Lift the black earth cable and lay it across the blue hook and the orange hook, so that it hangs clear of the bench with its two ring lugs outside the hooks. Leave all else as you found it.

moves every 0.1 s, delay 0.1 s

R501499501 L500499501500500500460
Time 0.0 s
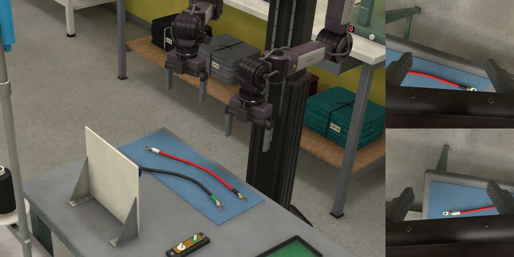C532 R503711643500600500581500442110e521671731 L546721596500600500581500442110e612672658

L495500500500505500460
L486502497500512500460
L480503496500516500500
L478502496500517500500
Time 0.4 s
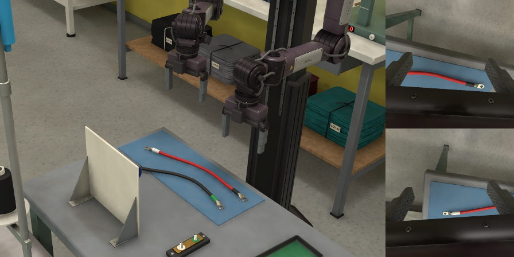C532 R503711643500600500581500442110e521671731 L541722595500600500571500430095e608672655

R500500501 L478502496500517500460
L479502496500517501460
L480503496500517501466
L480503496499517501500
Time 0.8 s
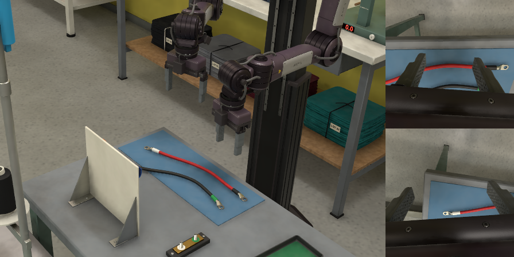C532 R503711643500600500581500442110e521671731 L531724592500600501551500414065e601671649

L479502496499517500500
L479502496500517500500
L479502496500517500500
L479502496500517501500
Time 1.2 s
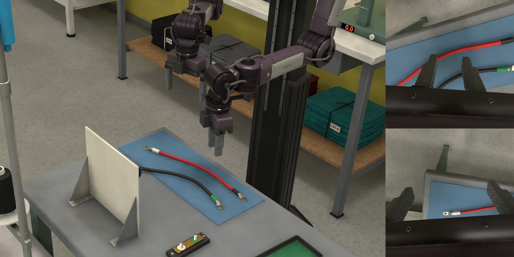C532 R503711643500600500581500442110e521671731 L522725590501600500526500403036e594669643

L479502496500517501500
L480503496500517500500
L480503496500517500500
L479502496500517501500
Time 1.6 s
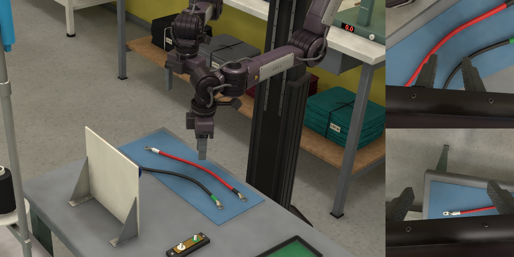C532 R503711643500600500581500442110e521671731 L514727587501600500503500400036e589666638

L479502496500517501500
L479502496500518500500
L480502496500517500500
L480502496500517501500
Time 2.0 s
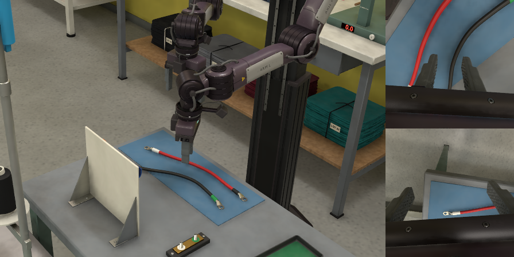C532 R503711643500600500581500442110e521671731 L503728585501600501473501404036e579659629

L485501497499513501500
hold
hold
hold
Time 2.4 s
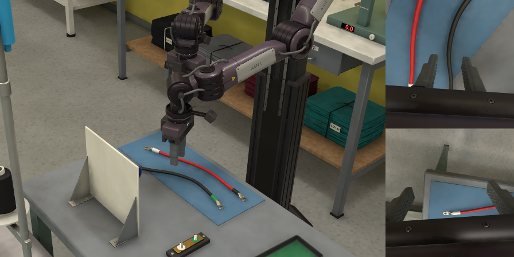C532 R503711643500600500581500442110e521671731 L499729584500600500462500407036e575656626

hold
hold
L502499501
hold
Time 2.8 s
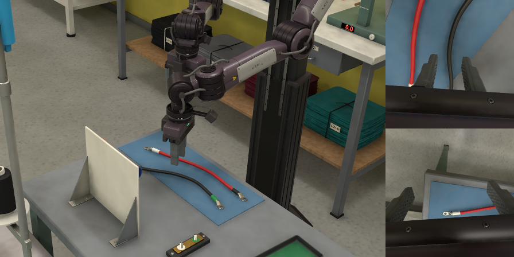C532 R503711643500600500581500442110e521671731 L499729584500600500463500407036e576656626

hold
L501500501
L501509501
L501518501
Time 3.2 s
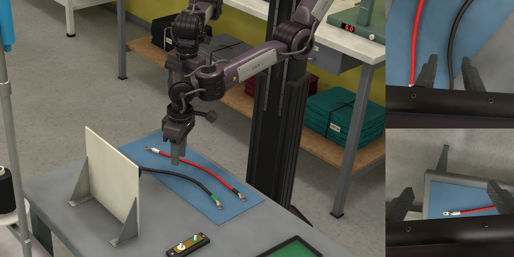C532 R503711643500600500581500442110e521671731 L499731584500600500463500407036e575656626

L502523501
L501522501500501500500
L501518501
L501512500
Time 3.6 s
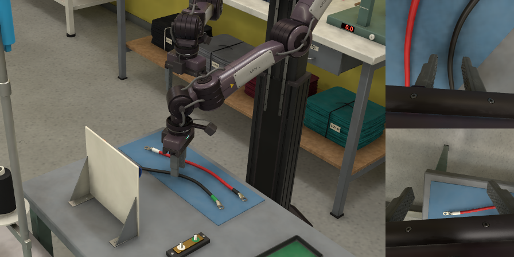C532 R503711643500600500581500442110e521671731 L499740584500600500462500407036e572653624

L502506501
hold
hold
hold
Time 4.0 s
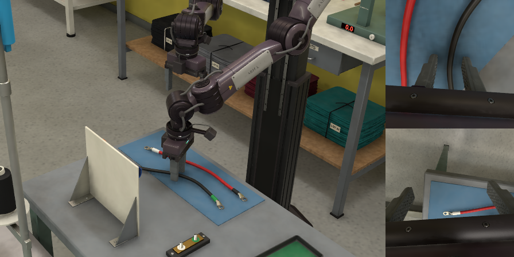C532 R503711643500600500581500442110e521671731 L499742584500600500462500408036e572652624

L501499501500500500464
hold
hold
hold
hold
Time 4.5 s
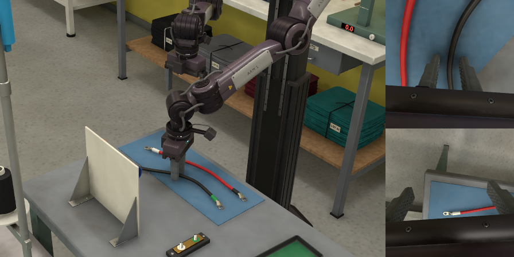C532 R503711643500600500581500442110e521671731 L499742584500600500462500408015e572652624

hold
hold
hold
L501493499498500502500
L498483497495502504500
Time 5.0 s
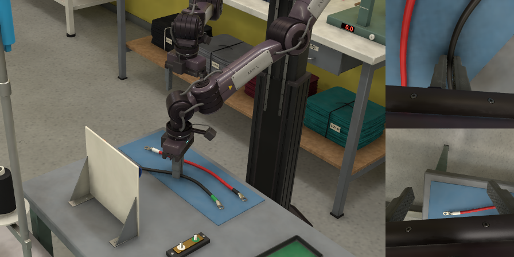C532 R503711643500600500581500442110e521671731 L499742584500600500462500408008e572652624

L496475495492503507500
L494471493489504509500
L494469492487505510500
L493469492487506510500
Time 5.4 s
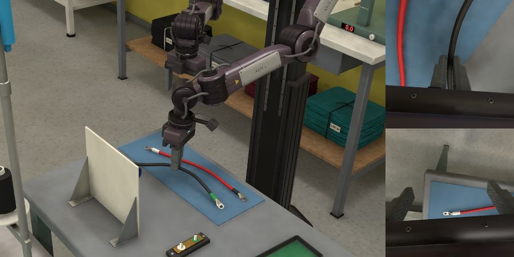C532 R503711643500600500581500442110e521671731 L497731581489598485458482411008e584660625

L492470492487506510500
L491470491487505511500
L490471490488505511500
L490472489487505510500
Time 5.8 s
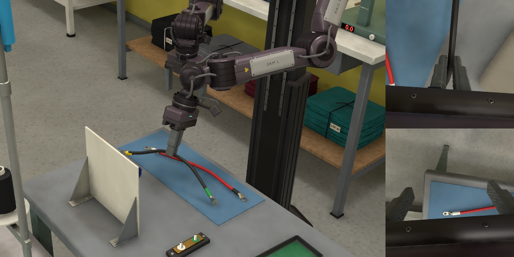C532 R503711643500600500581500442110e521671731 L493720577475592469456461419008e592661622

L489471489487505510500
L489472488487505511500
L488473487487506511500
L487473487487506511500
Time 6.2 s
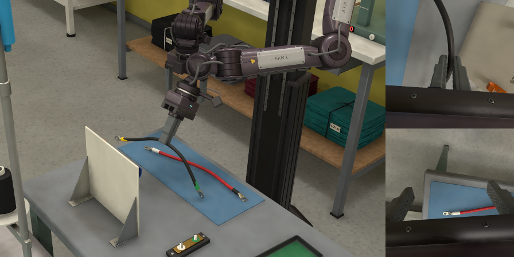C532 R503711643500600500581500442110e521671731 L488706571457577453458437435008e601657613

L486474486487505510500
L486475485487505510500
L485476485486505511500
L485477484486505511500
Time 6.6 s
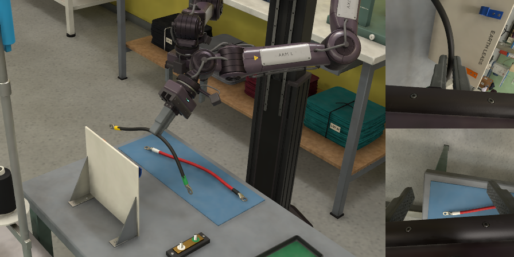C532 R503711643500600500581500442110e521671731 L482695564442559443464420453008e603652606

L484478483487505511500
L483480483487505511500
L483482484487505510500
L485485485489504508500
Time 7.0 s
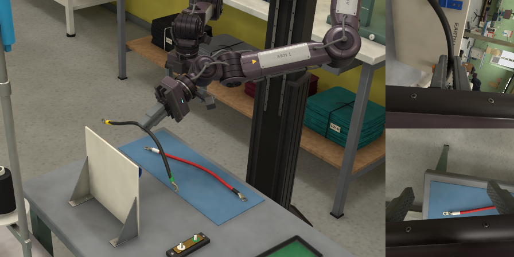C532 R503711643500600500581500442110e521671731 L474687556430537438474407473008e599649603

L490489490493503506500
L496494497496502503500
hold
hold
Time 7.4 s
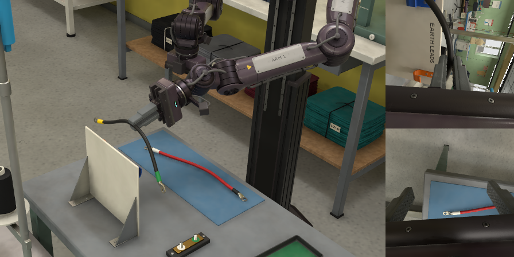C532 R503711643500600500581500442110e521671731 L470683552426526438480403484008e597648603

hold
hold
L500500501
hold
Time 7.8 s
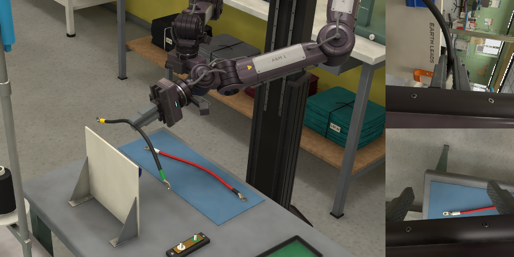C532 R503711643500600500581500442110e521671731 L471683552426526438480403484008e597648603

hold
hold
L494499496
L487499490
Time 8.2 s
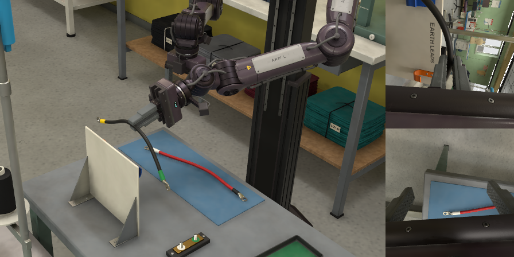C532 R503711643500600500581500442110e521671731 L470683551426526438480403484008e596648603

L482502488
L482507487
L488515492
L495521497
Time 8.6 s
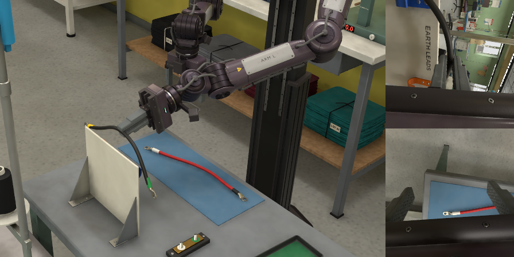C532 R503711643500600500581500442110e521671731 L462686545426526438480403484008e585647606

L500524500
L502523501
L502519501
L502514501
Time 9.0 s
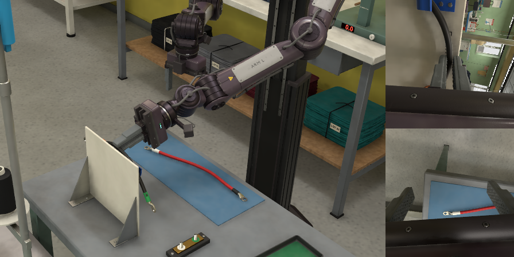C532 R503711643500600500581500442110e521671731 L462696545426526438480403484008e580648610

L501507502
L501502502
hold
hold
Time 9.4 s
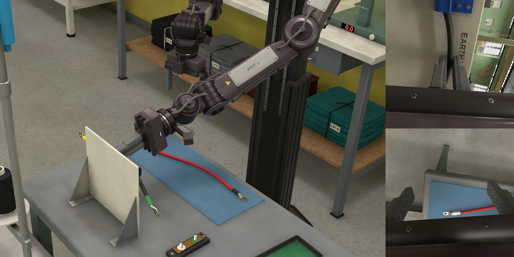C532 R503711643500600500581500442110e521671731 L462700545426526438480403484008e577648612

hold
hold
L502498501
hold
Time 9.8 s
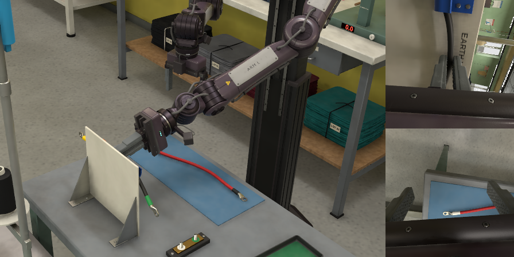C532 R503711643500600500581500442110e521671731 L462700545426526438480403484008e577648612

L501498501
L501498501
hold
hold
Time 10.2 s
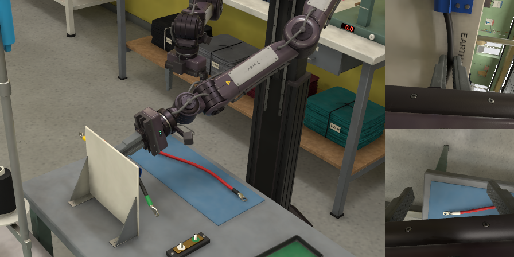C532 R503711643500600500581500442110e521671731 L462700545426526438480403484008e577648612

L502498501500500500526
hold
L501499501
L501499501
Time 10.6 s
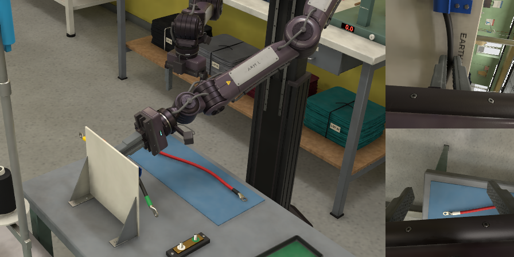C532 R503711643500600500581500442110e521671731 L462700545426526438480403484014e577648612

hold
hold
L503498502
L512495509
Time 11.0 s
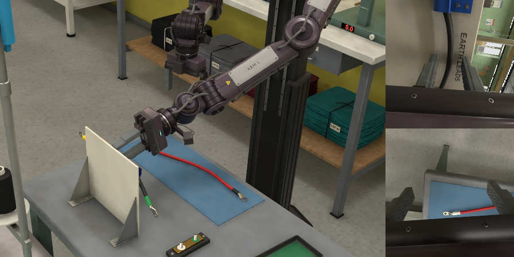C532 R503711643500600500581500442110e521671731 L462700545426526438480403484034e577648612

L524491518
L534488525
L538486529500500501500
L536488528
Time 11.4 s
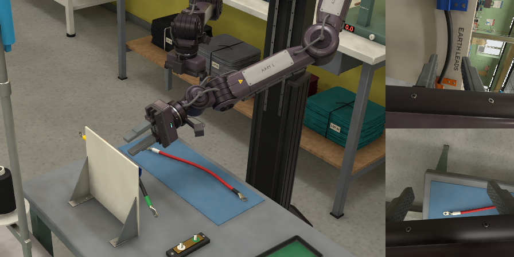C532 R503711643500600500581500442110e521671731 L472696553426526438480404483034e598653607

L529490524e532501494
L516493514
L505497505
hold
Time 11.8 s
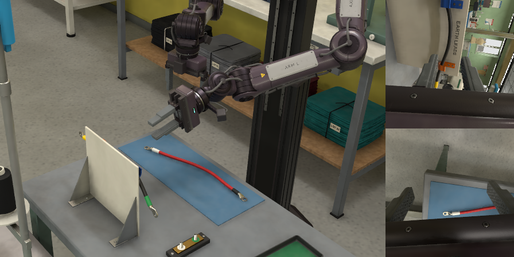C532 R503711643500600500581500442110e521672731 L483692562426526438480403483034e608653606

hold
hold
hold
hold
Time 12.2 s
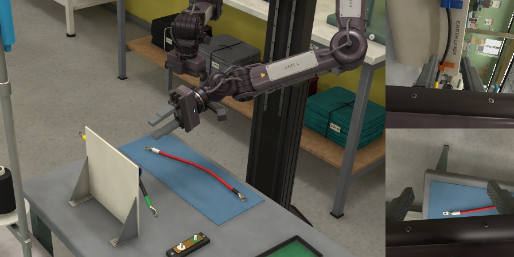C532 R503711643500600500581500442110e521672731 L482693562426526438480403483034e608653606

hold
hold
hold
hold
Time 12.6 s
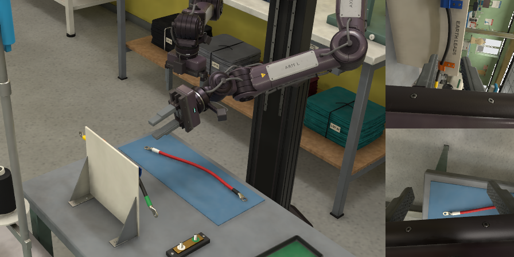C532 R503711643500600500581500442110e521672731 L482693562426526438480403483034e608653606

hold
hold
hold
hold
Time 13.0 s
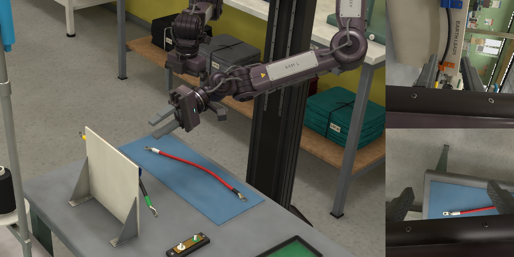C532 R503711643500600500581500442110e521672731 L482693562426526438480403483034e608653606

done
